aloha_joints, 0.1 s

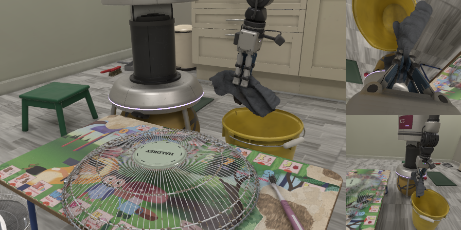R joints -50 97 85 -2 8 2, 245 251 437, -11 -13 -99, 76 -65 1, 6. Torso joints 12. Camera 1178 -129 727, -91 15 -38, 17 98 -4
[-0.865, 1.688, 1.483, -0.033, 0.143, 0.040, 0.05, 0.012]

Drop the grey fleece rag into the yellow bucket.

[-0.978, 1.721, 1.403, 0.034, 0.136, -0.037, 0.05, 0.012]
